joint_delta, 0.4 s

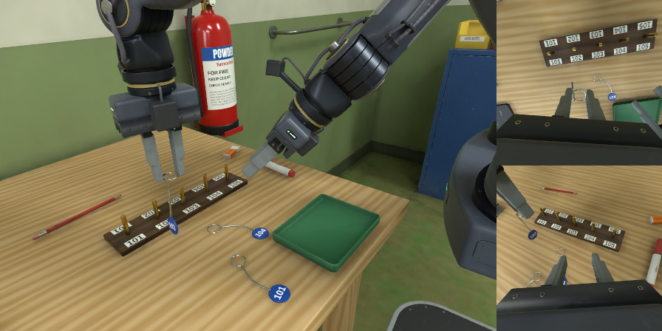R joints -62 66 -6 80 -70 29 93, 455 294 105, 63 30 -72, 39 -92 -5, 43. L joints 18 34 -5 73 -17 67 -35, 516 430 137, 0 0 -100, -33 -94 0, 24. Torso joints 489. Camera 149 679 351, 57 -69 -45, -79 -62 -5

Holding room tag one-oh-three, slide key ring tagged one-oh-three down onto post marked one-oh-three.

R424647363391347412706500 L438524483487508508649494
